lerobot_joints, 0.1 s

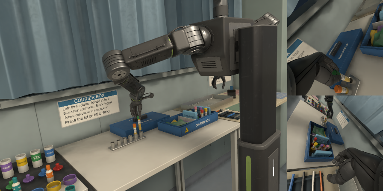R joints 31 111 -74 122 140 -21 -78, 301 -398 205, 0 1 -100, 70 72 0, 32, tips 13 17 105, 18 62 105, 4 62 105, -11 62 102, -23 63 92. L joints 71 60 -107 113 33 -34 53, 467 194 131, 0 -1 -100, -87 49 -1, 10, tips 12 -28 104, 17 -49 105, 3 -52 105, -10 -45 102, -23 -47 92. Torso joints 853. Base. Camera -464 921 473, 76 -63 -19, -65 -75 -10
{"right_j1.pos": 30.6, "right_j2.pos": 110.6, "right_j3.pos": -73.9, "right_j4.pos": 121.6, "right_j5.pos": 139.8, "right_j6.pos": -21.3, "right_j7.pos": -78.0, "right_grip.pos": 40, "right_thumb_x.pos": 12.7, "right_thumb_y.pos": 16.8, "right_thumb_z.pos": 104.5, "right_index_x.pos": 17.7, "right_index_y.pos": 61.6, "right_index_z.pos": 105.2, "right_middle_x.pos": 3.5, "right_middle_y.pos": 61.6, "right_middle_z.pos": 105.3, "right_ring_x.pos": -10.8, "right_ring_y.pos": 62.2, "right_ring_z.pos": 102.4, "right_little_x.pos": -23.4, "right_little_y.pos": 63.2, "right_little_z.pos": 91.6, "left_j1.pos": 71.0, "left_j2.pos": 60.0, "left_j3.pos": -107.4, "left_j4.pos": 112.7, "left_j5.pos": 33.3, "left_j6.pos": -34.4, "left_j7.pos": 53.1, "left_grip.pos": 13, "left_thumb_x.pos": 12.5, "left_thumb_y.pos": -27.6, "left_thumb_z.pos": 104.0, "left_index_x.pos": 17.2, "left_index_y.pos": -48.7, "left_index_z.pos": 105.3, "left_middle_x.pos": 2.6, "left_middle_y.pos": -52.5, "left_middle_z.pos": 105.2, "left_ring_x.pos": -10.2, "left_ring_y.pos": -45.2, "left_ring_z.pos": 101.8, "left_little_x.pos": -22.7, "left_little_y.pos": -47.2, "left_little_z.pos": 92.0, "t1.pos": 853.2, "forward.pos": 0.0, "left.pos": 0.0, "turn_left.pos": 0.0}

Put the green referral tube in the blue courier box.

{"right_j1.pos": 30.6, "right_j2.pos": 110.6, "right_j3.pos": -73.9, "right_j4.pos": 121.6, "right_j5.pos": 139.8, "right_j6.pos": -21.3, "right_j7.pos": -78.0, "right_grip.pos": 40, "right_thumb_x.pos": 12.6, "right_thumb_y.pos": 17.1, "right_thumb_z.pos": 104.5, "right_index_x.pos": 17.7, "right_index_y.pos": 61.8, "right_index_z.pos": 105.2, "right_middle_x.pos": 3.6, "right_middle_y.pos": 61.5, "right_middle_z.pos": 105.4, "right_ring_x.pos": -10.8, "right_ring_y.pos": 62.2, "right_ring_z.pos": 102.4, "right_little_x.pos": -23.4, "right_little_y.pos": 63.3, "right_little_z.pos": 91.6, "left_j1.pos": 71.5, "left_j2.pos": 60.2, "left_j3.pos": -107.4, "left_j4.pos": 113.1, "left_j5.pos": 33.8, "left_j6.pos": -34.6, "left_j7.pos": 52.7, "left_grip.pos": 0, "left_thumb_x.pos": 13.7, "left_thumb_y.pos": -40.4, "left_thumb_z.pos": 99.9, "left_index_x.pos": 16.7, "left_index_y.pos": -41.0, "left_index_z.pos": 102.6, "left_middle_x.pos": 3.2, "left_middle_y.pos": -47.4, "left_middle_z.pos": 103.2, "left_ring_x.pos": -10.0, "left_ring_y.pos": -44.6, "left_ring_z.pos": 101.7, "left_little_x.pos": -22.8, "left_little_y.pos": -47.1, "left_little_z.pos": 92.0, "t1.pos": 853.2, "forward.pos": 0.0, "left.pos": 0.0, "turn_left.pos": 0.0}
